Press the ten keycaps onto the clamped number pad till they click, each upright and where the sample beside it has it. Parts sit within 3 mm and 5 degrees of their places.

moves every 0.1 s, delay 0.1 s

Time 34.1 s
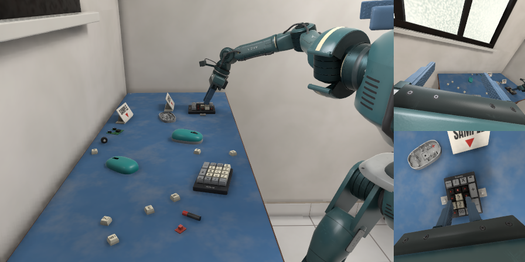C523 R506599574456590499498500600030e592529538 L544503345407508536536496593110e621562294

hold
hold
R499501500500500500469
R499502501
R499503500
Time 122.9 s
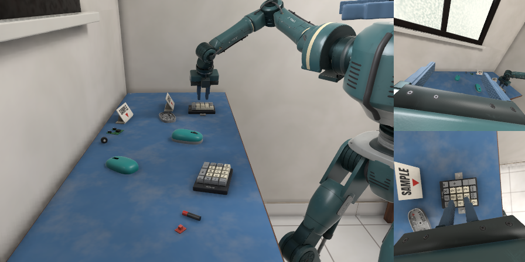C523 R502591571492592538598500518027e570508570 L555503387407508536536496593110e632562336

R509477492502483500540
R510489491501491500540
R506497494500497500540
R502500498500500500540
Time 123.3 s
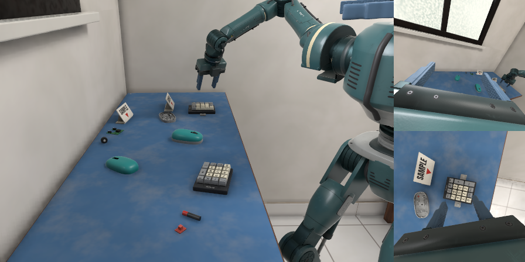C523 R506580567482591538590500543063e580500569 L556503387407508536536496593110e632562336

R501500500500500500538
hold
hold
hold
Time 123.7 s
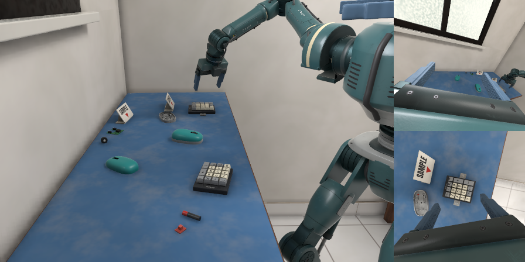C523 R506580567481591538590500544099e581500569 L555503387407508536536496593110e632562336

hold
hold
hold
hold
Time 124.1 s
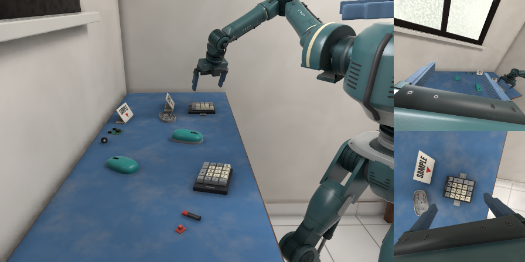C523 R506580567481591538590500544110e581500569 L555503387407508536536496593110e632562336

hold
hold
hold
hold
